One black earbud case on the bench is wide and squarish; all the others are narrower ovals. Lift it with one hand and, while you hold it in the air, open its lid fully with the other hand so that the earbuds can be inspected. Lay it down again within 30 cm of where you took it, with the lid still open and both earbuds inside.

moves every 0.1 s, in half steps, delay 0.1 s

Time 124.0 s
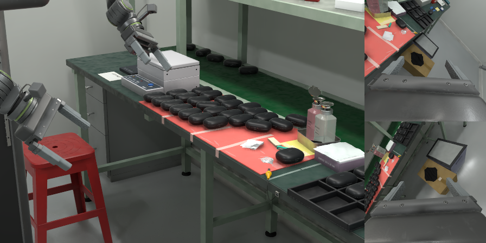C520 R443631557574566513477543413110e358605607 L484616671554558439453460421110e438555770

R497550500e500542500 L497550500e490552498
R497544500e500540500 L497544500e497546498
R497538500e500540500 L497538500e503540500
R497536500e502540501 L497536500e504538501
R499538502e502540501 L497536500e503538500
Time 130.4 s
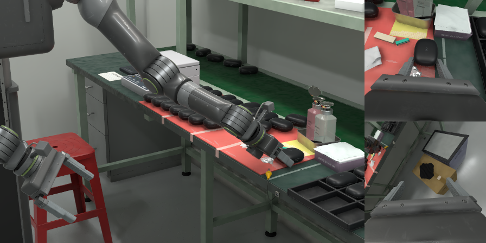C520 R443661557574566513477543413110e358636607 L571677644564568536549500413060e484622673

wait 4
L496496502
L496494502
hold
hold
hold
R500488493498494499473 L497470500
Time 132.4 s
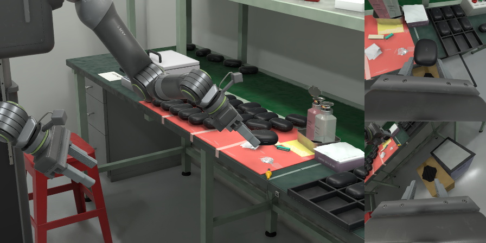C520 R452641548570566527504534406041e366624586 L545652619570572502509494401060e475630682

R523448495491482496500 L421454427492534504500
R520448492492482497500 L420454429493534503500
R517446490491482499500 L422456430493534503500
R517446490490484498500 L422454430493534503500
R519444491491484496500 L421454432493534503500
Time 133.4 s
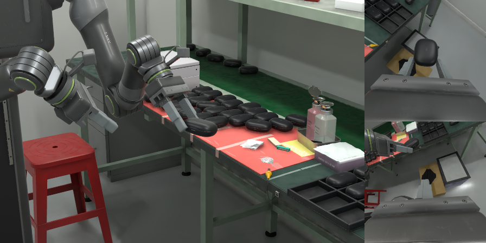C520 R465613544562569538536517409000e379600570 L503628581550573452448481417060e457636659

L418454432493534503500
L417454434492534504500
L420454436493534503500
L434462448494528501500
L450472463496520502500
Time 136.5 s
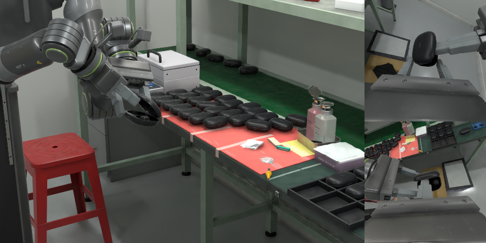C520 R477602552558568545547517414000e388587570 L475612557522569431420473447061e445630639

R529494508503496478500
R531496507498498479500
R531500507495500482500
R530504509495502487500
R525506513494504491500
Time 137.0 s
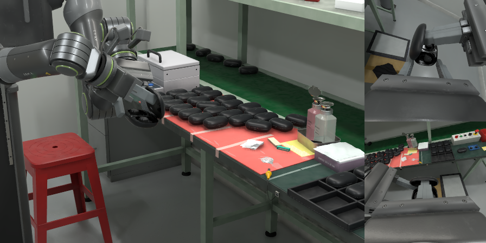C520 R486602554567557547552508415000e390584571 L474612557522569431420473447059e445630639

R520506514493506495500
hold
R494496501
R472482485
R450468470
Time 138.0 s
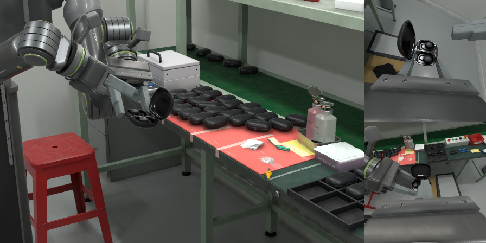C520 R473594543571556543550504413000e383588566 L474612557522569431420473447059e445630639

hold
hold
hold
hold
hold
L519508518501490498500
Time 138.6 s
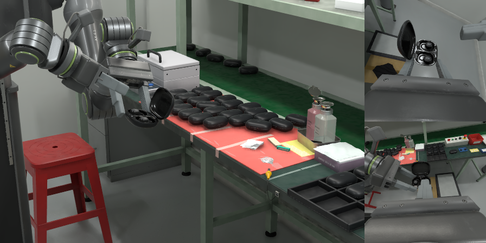C520 R471593542570556544550504414000e381588564 L474612557522569431420473447059e445630639

L542520537502482497500
L560530554502474497500
L573538563502468497500
L579540568503466495500
L578540570506466495500
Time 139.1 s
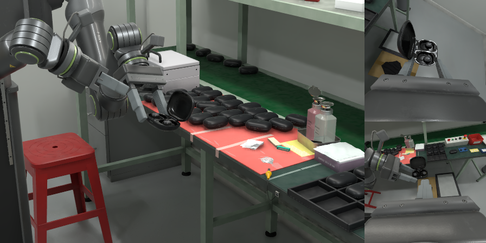C520 R471593542570556544550504414000e381588564 L487619567535570438430475432059e450634648

L576540569505464496500
L576538569503464495500
L576538569503466495500
L575538570505466496500
L575540570505466496500
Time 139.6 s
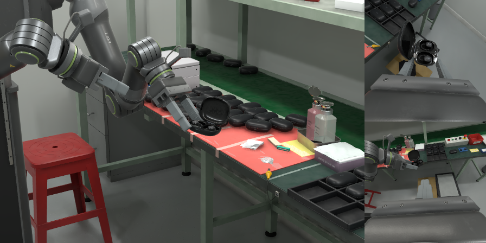C520 R471593542570556544550504414000e381588564 L509630586556571456456481412059e459636665

L574538569505466493500
L573538571503466495500
L573536571505464496500
L573538571505464496500
L573538571505466496500
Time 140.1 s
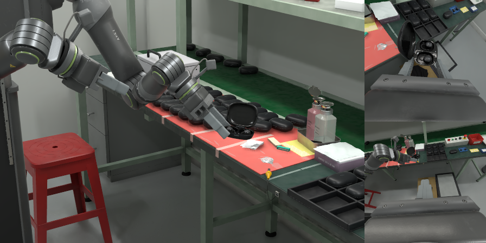C520 R472593542570556543550504414000e381588564 L531642605569570480486486402059e468634678

L571538570505466496500
L570536571505466493500
L570536571505466493500
L570536571505466496500
L571536570505466496500
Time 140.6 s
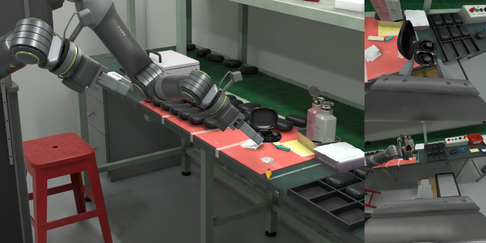C520 R472593542570556543550504414000e381588564 L552653625573567507519490402059e476630684

L568538567503466495500
L563544564503468495500
L553552557504474498500
L530556534501484498500
L508552510
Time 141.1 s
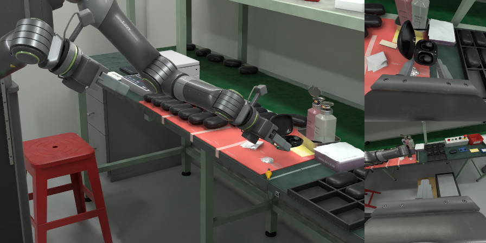C520 R472593542570556543550504414000e381588564 L570667643569565532547493412059e484624680

L496538499
L495520497
L494512498
L496506499
L497502500
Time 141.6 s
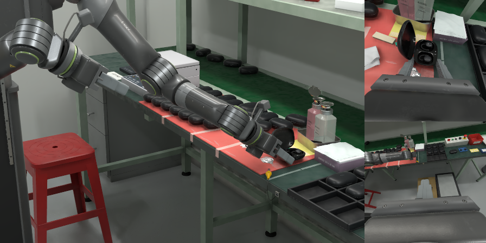C520 R471593542570556543550504414000e381588564 L572676644569564534549493413059e483624676

hold
L497498500500500500500
hold
L497498500500500500510
L497498500500500500508
hold
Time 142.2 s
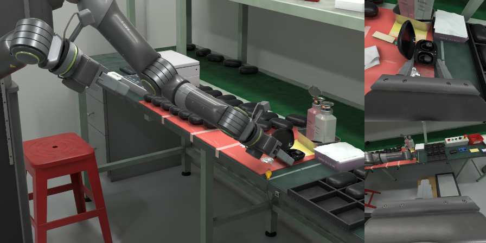C520 R472593542570556544550504414000e381588564 L572677644569564534549494413059e483624675

hold
hold
hold
R496498502500500500522 L496498502
L488492496
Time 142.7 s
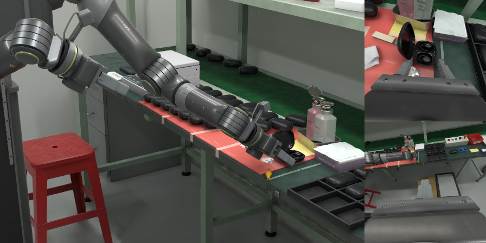C520 R472593542570556544550504414000e381588564 L572677644569564534549494413066e483624675

R496498502500500500540 L475482487500500500505
R496498502498500499540 L462466481
R496498502500500497540 L452454478500500500511
R495498504501500498533 L452438478
R496498502500500500540 L458426483500500500506
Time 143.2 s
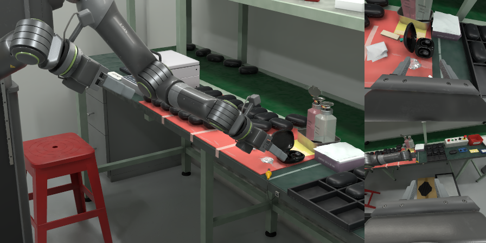C520 R472593542571556544550504414055e381588564 L563669639569564534549494413078e480627677

L469430485
R496498502 L475444490
L486468495
hold
L497496500
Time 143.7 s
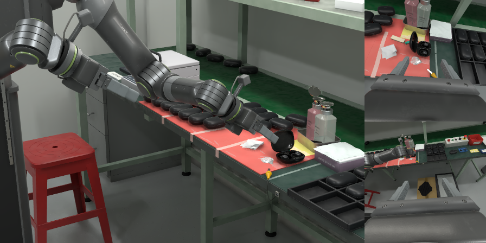C520 R472593542571556543550504414088e381588564 L557656636569564534549494413084e479627679

hold
hold
hold
hold
hold
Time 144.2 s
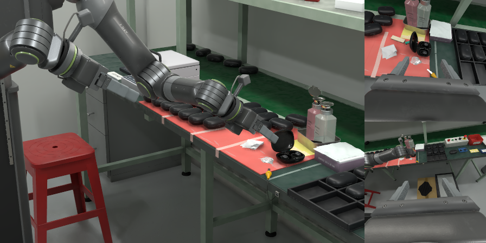C520 R472593542571556543550504414088e381588564 L557656636569564534549494413084e479627679

hold
hold
hold
hold
hold
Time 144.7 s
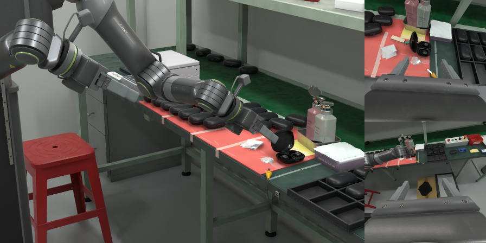C520 R472593542571556543550504414088e381588564 L557656636569564534549494413084e479627679

done
